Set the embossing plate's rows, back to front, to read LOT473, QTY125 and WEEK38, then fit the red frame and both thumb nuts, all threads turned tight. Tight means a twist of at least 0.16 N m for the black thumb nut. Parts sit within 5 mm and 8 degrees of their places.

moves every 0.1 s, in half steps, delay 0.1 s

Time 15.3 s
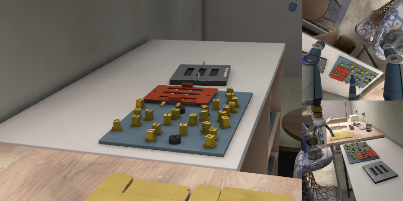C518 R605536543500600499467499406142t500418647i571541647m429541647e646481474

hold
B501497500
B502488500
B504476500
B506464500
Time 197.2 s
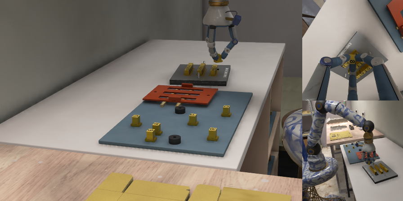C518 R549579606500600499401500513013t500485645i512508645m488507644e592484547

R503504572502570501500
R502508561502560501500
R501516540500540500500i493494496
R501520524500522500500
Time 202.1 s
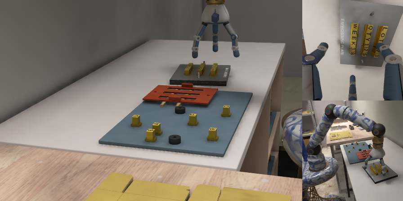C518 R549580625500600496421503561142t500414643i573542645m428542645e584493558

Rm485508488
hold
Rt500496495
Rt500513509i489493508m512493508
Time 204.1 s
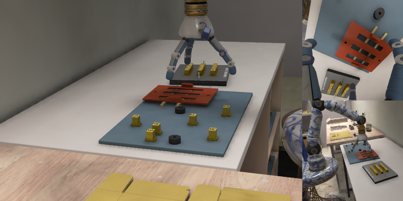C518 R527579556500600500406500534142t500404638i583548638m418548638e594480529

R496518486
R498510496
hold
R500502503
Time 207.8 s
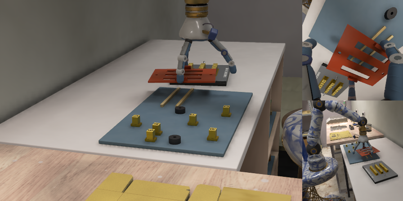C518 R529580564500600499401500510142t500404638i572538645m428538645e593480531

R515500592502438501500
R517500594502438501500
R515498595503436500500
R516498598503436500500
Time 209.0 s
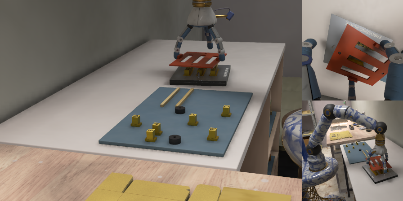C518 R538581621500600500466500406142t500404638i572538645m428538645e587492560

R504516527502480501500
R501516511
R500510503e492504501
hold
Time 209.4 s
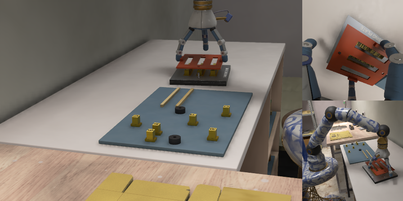C518 R539584626500600500479500402142t500404638i572538645m428538645e587495565

hold
R500498500
hold
hold
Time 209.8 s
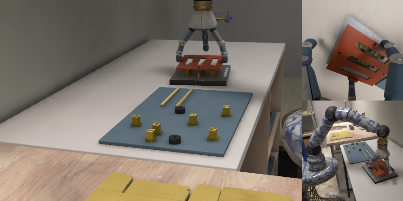C518 R539584626500600500478500402142t500404638i572538645m428538645e586495565

R501508498496500499500
R501516498494500501500
R500520500494500501500
R500514500
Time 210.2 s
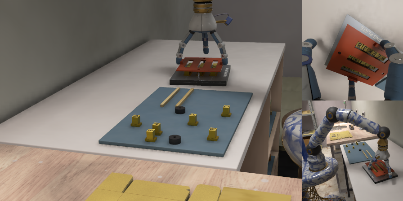C518 R539587626500600498478498402142t500404638i572538645m428538645e586496566

R500512500
R501512498
R501514498
R500514500
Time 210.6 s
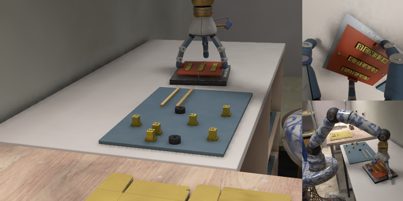C518 R539590626500600497478497402142t500404638i572538645m428538645e585497567

R500510500
R500506500
hold
hold
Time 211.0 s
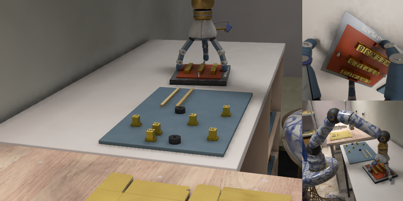C518 R539592626500600497478497402142t500404638i572538645m428538645e585498568

hold
R500500500i493499502m507499502
Ri500500501m500500501
Rt500499499i501501500m499501500
R500498500t500498498i501501500m499501500
R500494500t500497498i501501500m499501500
R500488500t500497498i502502500m498502500
R503478500t500495496i509507495m492507495
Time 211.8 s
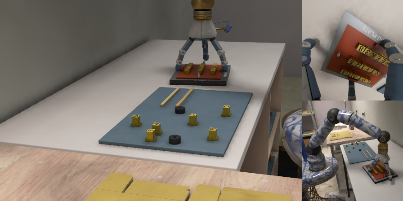C518 R539592626500600497478497402142t500403636i574539645m426539645e585498568

R503470500i509508493m490508493
R500464500t500499500i507506494m493507494
R499466502t500503503i502503497
R500480500t500505504
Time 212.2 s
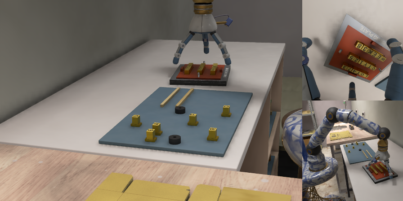C518 R539586626500600497478497402142t500398633i582546639m418546639e586497566

Rt500505504
R500500500i500501500
Rt500502501m501500500
R500498500t500504502i497499502m503498502
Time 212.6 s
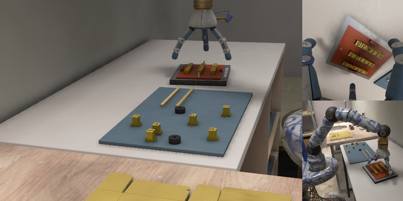C518 R539584626500600497478497402142t500404638i583547638m417548638e586496566

R499490494t500509506i492496506m508496506
R496480486500498500500t500512507i489493508m510495507
R491474464t500511506i489494506m510495507
R485472439500496500500t500509503i488493503m510494504
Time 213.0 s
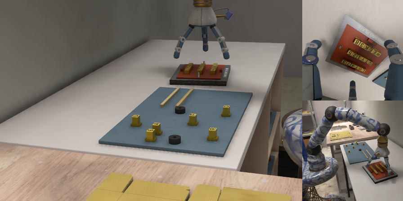C518 R539581624500600497479497402142t500414644i575543644m425544643e587495565

R478480410502494501500t500506501i490494501m510494502
R472490389502494501500t500505501i490494501m509494501
R470498375500494500500t500504500i489494500m510494500
R470498372500494497500t500505500i489494500m510494500
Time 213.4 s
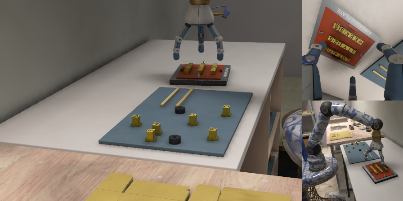C518 R534578604499600499482498402132t500422647i562536647m437537647e589488554

R470498369498492499500t500509500i490494500m510494500
R468498371500492500500t500510500i490494500m510494500
R468500371500492500500t500510500i489494500m510494500
R468500368500492500500t500509500i490494500m510494500
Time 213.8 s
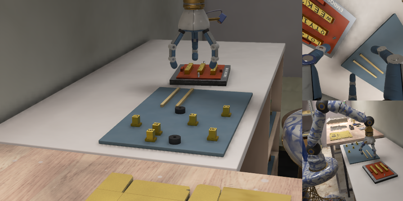C518 R527578578500600499488499401106t500433647i549528647m449529647e592483543

R470500369498492499500t500509500i490494500m510494500
R470498372498494499500t500509500i490494500m510494500
R469500374500494500500t500509500i490494500m510494500
R470506375500492500500t500510500i490494500m510494500
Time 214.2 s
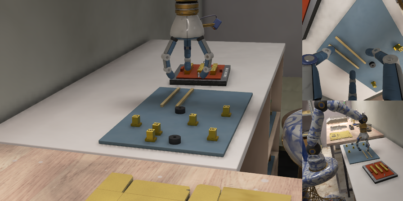C518 R521578551500600500492500400080t500444647i537521647m460523647e592481534

R473516390t500510500i490494500m511494500
R477528411497496500500t500511500i490495500m511494500
R486534442499496502500t500512500i495497500m506497500
R492532468t500512500i496498500m505497500
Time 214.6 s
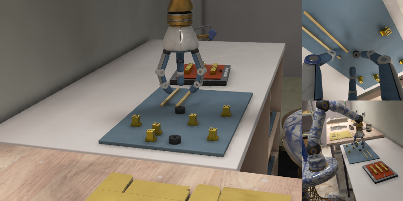C518 R515582530501600500496500400054t500457647i526515647m473516647e588482529

R497524485t500512500m503498500
R499514494t500502499i497498499m503498499
R502506501t500504498i493496497m508495497
Rt500504500i500499500m501500500
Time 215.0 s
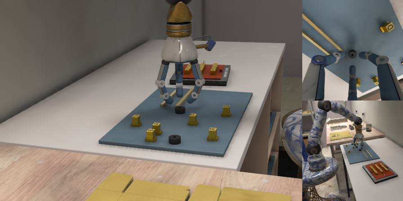C518 R515586527500600500497500400041t500467646i523513646m476513646e585483529

Rt500503500i498499500m502499500
R500498500t500505499i495497498m505497498
Rt500502501i502502501m498501501
Rt500502500i499500500m501499500
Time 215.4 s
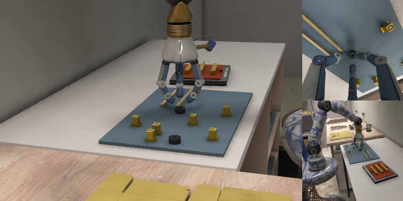C518 R515587527500600500497500400031t500472645i518511645m481511645e585483529

Rt500500501i505503502m495503502
hold
R500502500t500502501i499499501m501499501
R500514500t500508500i496498500m504498500
R497526500t500511500i496497500
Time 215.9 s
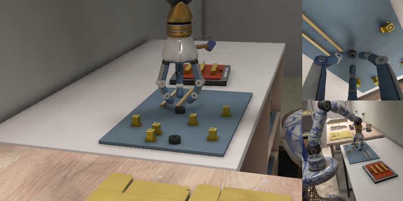C518 R515587527500600500497500400036t500473647i522513647m478513647e585483529

R497530500498500499500t500506500i496497500m505497500
R500528500t500504500i496497500m504497500
R502518501i496498500m504498500
Rt500504499i496498498m503498498
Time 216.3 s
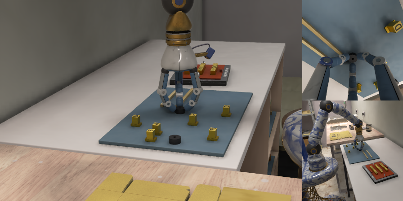C518 R514592527501600500497500400022t500482647i517510647m483510647e582485529

R501508498t500507497i493495496m507496496
Rt500507497i492494495m508495495
Rt500508496i492494495m509495495
Rt500508497i491494496
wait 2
R501500498
R501488498
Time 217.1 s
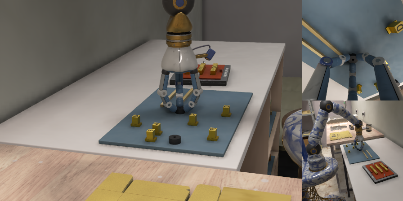C518 R515592527500600500497500400019t500484646i516510646m484509646e582485529

R500466500t500504499i495495498m505497498
R502444507t500503499i495497498
R505444525500498500500
R511458547i494500497
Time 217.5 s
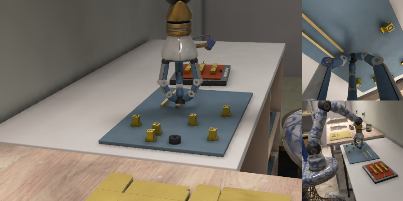C518 R515584528500600500497500400016t500487645i516507646m485508645e585483529

R518478576500496500500
R524490600500494500500
R529498619500494500500i495499498
R530502625500494500500
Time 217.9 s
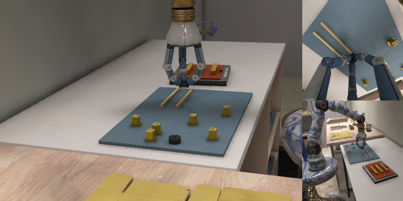C518 R519580545500600499501499400016t500487645i515508645m484508646e590481532

R530502628501494498500
R532500629503494500500
R532500632503494500500e495508535
R532500629502494501500
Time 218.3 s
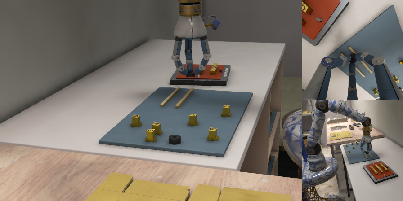C518 R526580572500600499505499400016t500487645i516508645m484508646e592482540

R530500628500492500500
R532500629
R532500629503494500500
R530502631503494500500
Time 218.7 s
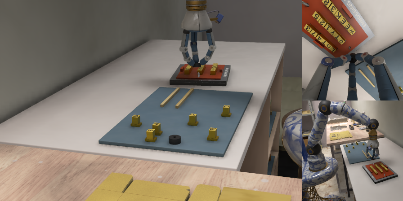C518 R532580598500600499509499400016t500487645i516508645m484508646e590486550

R530502628502492501500m506499497
R530502625502494501500
R527502607502494501500
R522506587i495500498m505499498
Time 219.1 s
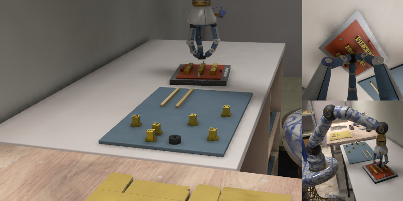C518 R539581624500600499514499401016t500487645i516507645m485508645e588493563

R513512557503498500500
R508516532
R503514513
R500508503
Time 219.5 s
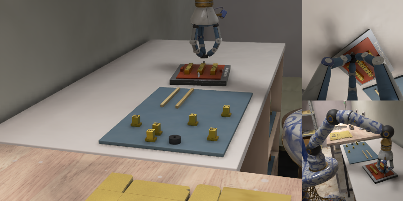C518 R542583635500600500516499401016t500487645i516508646m485508645e587499571

R500504500
hold
hold
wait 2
R500498497507498501500
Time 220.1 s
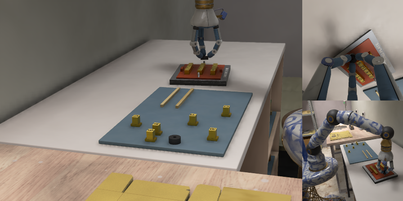C518 R542584635500600500516500401016t500487645i516508645m485508645e587500572

R501498496514498501500
R501498493523500501500
R501500493528502500500
R499500494527500499500
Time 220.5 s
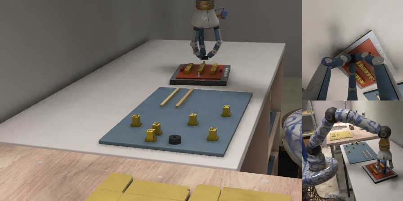C518 R542584635500600509517509402016t500487645i516508645m485508645e588496567

R499498494521500499500
hold
R501500498504500501500i497500499m504500499
hold
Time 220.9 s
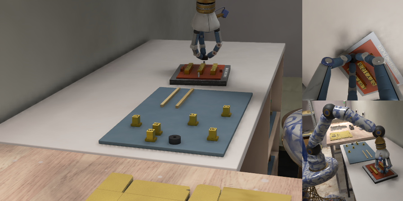C518 R541584634500597524516523404016t500487645i516508645m485508645e588492561

Ri497498499m503498499
Rt500502500i497498499m502498499
Rt500496502i502501502m497501502
Rt500498501i501501501m498501501
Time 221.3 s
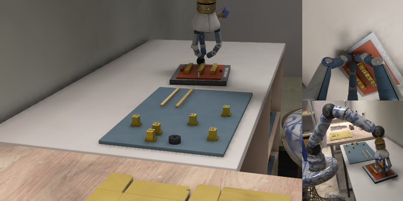C518 R542584634500597524516524404010t500488645i512507644m489507644e588491561

Rt500496501i502501502m497501502
Rt500498501
hold
Rm500500501
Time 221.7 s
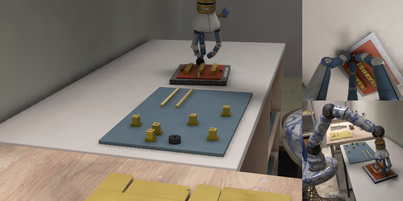C518 R542584634500597524516524404015t500485646i514508646m486508646e588491561

R500496500t500495500i505503500m496503501
R500490500t500489500i509505501m491505501
R500486500496500499500t500488500i511506500m490506500
R500484503486500499500
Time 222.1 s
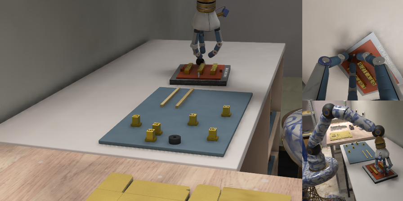C518 R542583634500597524516524404029t500477647i519511647m481511647e589491560

R498484506476500501500t500496500
R497488507470500502500m498501500
R497494507473500501500
R498500506480500499500
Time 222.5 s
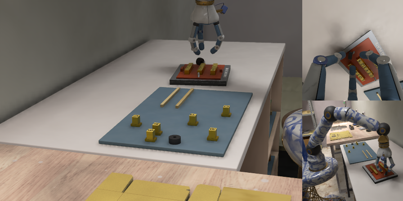C518 R541580635500600508516508402041t500471647i525514646m475514647e589495566

R499500502488500498500
hold
hold
hold
R500500500500502500500t500501500m501500500
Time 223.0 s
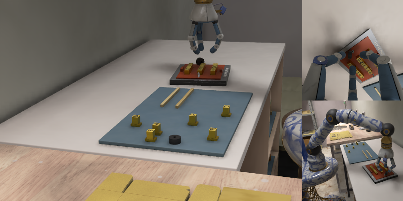C518 R541580635500600500516500401042t500471647i525514646m475514647e588499571

R499500502500506500500t500505498i495497498m505497498
R499500502500516500500t500502500i498499500m501499500
R496500502500528500500t500503499i497498499m503498499
R493500502500542500500t500505499i494497498m506496498
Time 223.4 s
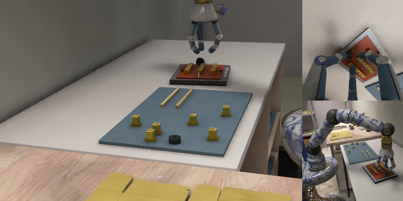C518 R541580635500600500508500400036t500474646i523513646m478513646e587499571

R492500504500552500500t500499501i501501501m499501501
R490502502499558502500
R492504504500556500500t500496501
R493510502500548500500
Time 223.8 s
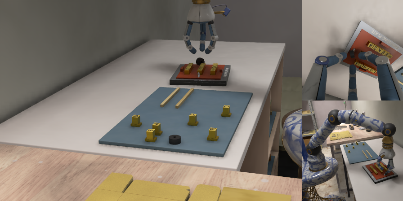C518 R539580636500600500472500404036t500474647i522513646m478513646e585500571

R493514502500536500500
R496512502500522500500
R499508502500510500500
R500508500500504500500
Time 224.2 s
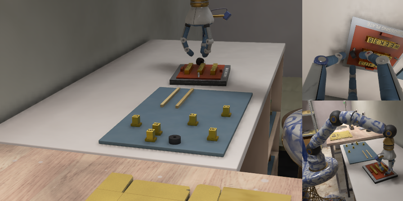C518 R538583636500600500450500413038t500473647i523514647m477514647e583502571

R501512498
R500516500
R500518500
R500516500
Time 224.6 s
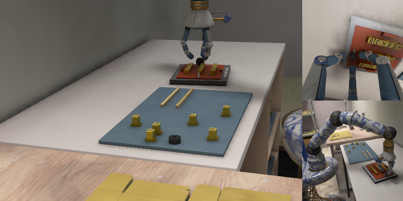C518 R538586636500600500450500414038t500473647i523514647m477514647e582502571

R500514500
hold
hold
hold
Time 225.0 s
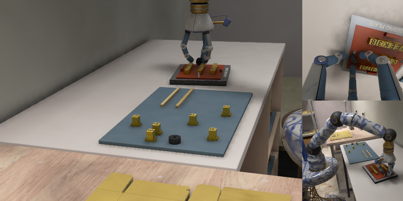C518 R538588636500600500450500414038t500473647i523514647m477514647e582503572

Rt500503500i498498500m503498500
Rt500509500i493496500m508495500
Rt500508500i494496500m506497500
Rt500504499i494497498m506497498
Rt500502500i498499500m502499500
Rt500504500i496498500m504497500
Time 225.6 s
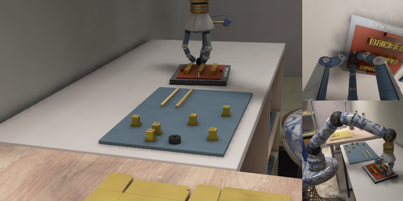C518 R538588636500600500450500414023t500481646i517510646m484510646e582503572

hold
Rt500501500i499500500m501499500
Rt500503498i496498498m505497497
Rt500505497i494496496m507496495
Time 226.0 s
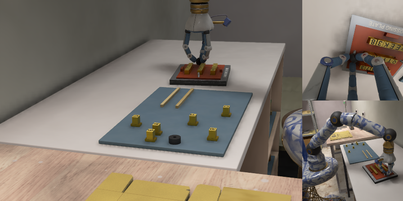C518 R538588636500600500450500414018t500483647i515509647m485508647e582503572

Rt500504498i496498498m505497497
Ri495497498
Rt500505498i494497497m505498498
Ri493496497m505497498
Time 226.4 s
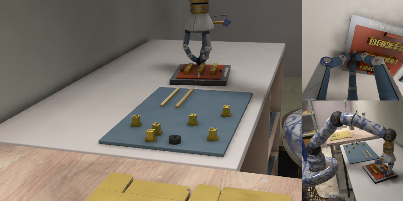C518 R538588636500600500450500414015t500484646i514508646m487507645e582503572

hold
hold
R500494500
R500488500
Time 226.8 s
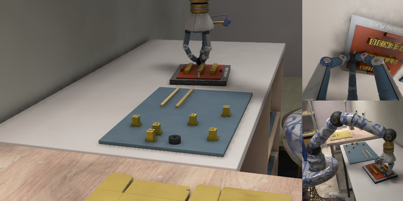C518 R538588636500600500450500414015t500484646i514508646m487507645e582503572

R501480498
R500478500
R502480501497508497500
R503484505493518497500
